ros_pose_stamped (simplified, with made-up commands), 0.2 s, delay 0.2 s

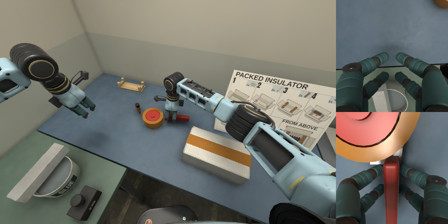R 564 -71 851, -3 4 -100, 96 -26 -4, 20, tips 19 -18 131, 19 18 131, -19 17 130, -19 -18 131. L 486 271 1031, 18 0 -98, -53 -84 -10, 10, tips 19 14 131, 19 -13 131, -19 -13 131, -19 13 131. Base. Head -6 50. Camera 131 -7 1410, 64 -7 -77, -10 -99 0
right_pose: {position: {x: 0.5643, y: -0.0706, z: 0.8510}, orientation: {x: -0.794, y: -0.608, z: 0.001, w: 0.027}}
right_gripper: {position: 0.0197}
right_thumb: {thumb_x: 0.0188, thumb_y: -0.0183, thumb_z: 0.1312}
right_index: {index_x: 0.0186, index_y: 0.0176, index_z: 0.1307}
right_middle: {middle_x: -0.0186, middle_y: 0.0173, middle_z: 0.1303}
right_ring: {ring_x: -0.0186, ring_y: -0.0185, ring_z: 0.1306}
left_pose: {position: {x: 0.4864, y: 0.2709, z: 1.0309}, orientation: {x: -0.955, y: 0.281, z: -0.087, w: 0.027}}
left_gripper: {position: 0.0101}
left_thumb: {thumb_x: 0.0186, thumb_y: 0.0136, thumb_z: 0.1310}
left_index: {index_x: 0.0186, index_y: -0.0128, index_z: 0.1313}
left_middle: {middle_x: -0.0186, middle_y: -0.0128, middle_z: 0.1315}
left_ring: {ring_x: -0.0186, ring_y: 0.0129, ring_z: 0.1312}
base: {forward: 0.0000, left: 0.0000, turn_left: 0.000}
head: {pan: -0.105, tilt: 0.871}

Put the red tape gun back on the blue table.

right_pose: {position: {x: 0.5644, y: -0.0705, z: 0.8503}, orientation: {x: -0.794, y: -0.608, z: 0.001, w: 0.029}}
right_gripper: {position: 0.0369}
right_thumb: {thumb_x: 0.0188, thumb_y: -0.0264, thumb_z: 0.1310}
right_index: {index_x: 0.0186, index_y: 0.0266, index_z: 0.1306}
right_middle: {middle_x: -0.0186, middle_y: 0.0264, middle_z: 0.1313}
right_ring: {ring_x: -0.0186, ring_y: -0.0255, ring_z: 0.1315}
left_pose: {position: {x: 0.4866, y: 0.2707, z: 1.0309}, orientation: {x: -0.955, y: 0.281, z: -0.087, w: 0.027}}
left_thumb: {thumb_x: 0.0186, thumb_y: 0.0145, thumb_z: 0.1312}
left_index: {index_x: 0.0186, index_y: -0.0126, index_z: 0.1313}
left_middle: {middle_x: -0.0186, middle_y: -0.0127, middle_z: 0.1315}
left_ring: {ring_x: -0.0186, ring_y: 0.0137, ring_z: 0.1314}
base: {forward: -0.0001, left: 0.0001, turn_left: 0.000}
